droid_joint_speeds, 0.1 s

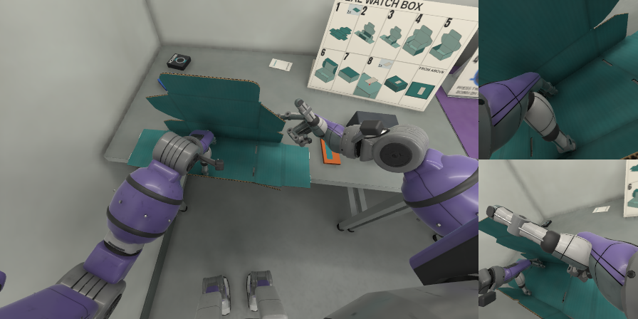R joints -1 51 -4 130 67 -41 52, 360 -129 1005, -1 85 -53, 99 -5 -11, 42, tips 123 19 41, 28 112 121, 5 40 64, -10 37 59. L joints 21 14 -31 113 2 -75 24, 419 55 866, 2 -1 -100, -98 21 -3, 96, tips 16 7 123, 21 -104 125, 4 -106 126, -13 -107 121. Torso joints 510. Base. Head -6 60. Camera 102 -7 1388, 50 -5 -87, -10 -99 0

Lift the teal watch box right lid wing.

[0.00, 0.00, 0.00, 0.00, 0.00, 0.00, 0.00, 0.57, 0.000, 0.000, 0.000, 0.000, 0.000, 0.000, 0.000, 0.000, 0.000, 0.000, 0.000, 0.000, 0.00, 0.00, 0.00, 0.00, 0.00, 0.00, 0.00, 0.00, 0.000, 0.000, 0.000, 0.000, 0.000, 0.000, 0.000, 0.000, 0.000, 0.000, 0.000, 0.000, 0.000, 0.000, 0.000, 0.00, 0.00, 0.00]
